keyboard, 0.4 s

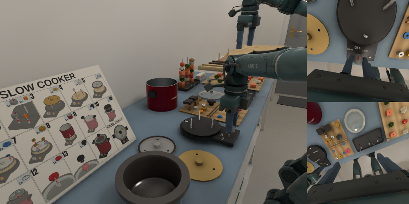R 404 112 896, 0 100 0, 70 0 71, 110. L 248 339 571, 1 100 0, 67 -1 75, 27. Base. Camera 399, -2 38 92, 100 4 0

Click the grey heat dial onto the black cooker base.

L> a2 f7 s1 e1 x27
